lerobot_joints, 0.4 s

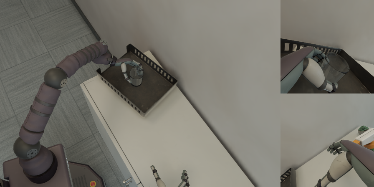R joints -20 1 -9 116 0 5 52, 629 -140 246, 38 77 -50, 87 -48 -7, 114, tips 15 -24 137, 21 109 141, 4 109 141, -13 110 136, -28 111 118. L joints 25 40 -20 66 78 61 -42, 692 440 54, 33 -81 -48, -94 -34 -6, 71, tips 15 2 140, 21 -84 141, 4 -84 140, -13 -79 135, -28 -80 121. Torso joints 530. Camera 434 -241 1260, 18 42 -89, 94 -34 3
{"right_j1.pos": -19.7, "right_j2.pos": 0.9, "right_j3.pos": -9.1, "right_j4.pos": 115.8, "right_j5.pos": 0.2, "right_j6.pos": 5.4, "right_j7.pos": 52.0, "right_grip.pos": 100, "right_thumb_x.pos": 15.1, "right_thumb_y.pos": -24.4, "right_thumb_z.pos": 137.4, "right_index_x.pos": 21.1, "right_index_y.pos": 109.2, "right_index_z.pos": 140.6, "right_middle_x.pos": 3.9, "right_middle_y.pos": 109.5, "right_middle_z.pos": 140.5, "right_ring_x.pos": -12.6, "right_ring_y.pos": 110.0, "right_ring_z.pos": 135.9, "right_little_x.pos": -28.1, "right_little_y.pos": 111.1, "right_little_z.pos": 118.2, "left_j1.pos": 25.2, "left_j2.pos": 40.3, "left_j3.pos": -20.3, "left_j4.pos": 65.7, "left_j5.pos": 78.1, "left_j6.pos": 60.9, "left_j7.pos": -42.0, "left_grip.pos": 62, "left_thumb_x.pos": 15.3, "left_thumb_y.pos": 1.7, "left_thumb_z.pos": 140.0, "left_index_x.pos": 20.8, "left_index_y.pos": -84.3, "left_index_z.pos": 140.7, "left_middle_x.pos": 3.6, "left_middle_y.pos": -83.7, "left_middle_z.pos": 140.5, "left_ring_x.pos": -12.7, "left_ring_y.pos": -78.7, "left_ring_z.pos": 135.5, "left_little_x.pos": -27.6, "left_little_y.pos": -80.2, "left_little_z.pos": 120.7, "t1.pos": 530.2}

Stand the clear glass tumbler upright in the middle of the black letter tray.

{"right_j1.pos": -19.7, "right_j2.pos": 0.9, "right_j3.pos": -9.0, "right_j4.pos": 115.7, "right_j5.pos": 0.2, "right_j6.pos": 5.4, "right_j7.pos": 52.0, "right_grip.pos": 100, "right_thumb_x.pos": 15.1, "right_thumb_y.pos": -24.4, "right_thumb_z.pos": 137.4, "right_index_x.pos": 21.1, "right_index_y.pos": 109.2, "right_index_z.pos": 140.6, "right_middle_x.pos": 3.9, "right_middle_y.pos": 109.5, "right_middle_z.pos": 140.5, "right_ring_x.pos": -12.6, "right_ring_y.pos": 110.0, "right_ring_z.pos": 135.9, "right_little_x.pos": -28.1, "right_little_y.pos": 111.1, "right_little_z.pos": 118.2, "left_j1.pos": 25.5, "left_j2.pos": 40.4, "left_j3.pos": -20.4, "left_j4.pos": 65.3, "left_j5.pos": 78.0, "left_j6.pos": 61.2, "left_j7.pos": -41.9, "left_grip.pos": 74, "left_thumb_x.pos": 15.2, "left_thumb_y.pos": 13.3, "left_thumb_z.pos": 139.5, "left_index_x.pos": 20.8, "left_index_y.pos": -96.8, "left_index_z.pos": 140.9, "left_middle_x.pos": 3.6, "left_middle_y.pos": -95.5, "left_middle_z.pos": 140.7, "left_ring_x.pos": -12.7, "left_ring_y.pos": -91.8, "left_ring_z.pos": 136.1, "left_little_x.pos": -27.7, "left_little_y.pos": -94.9, "left_little_z.pos": 120.7, "t1.pos": 530.3}
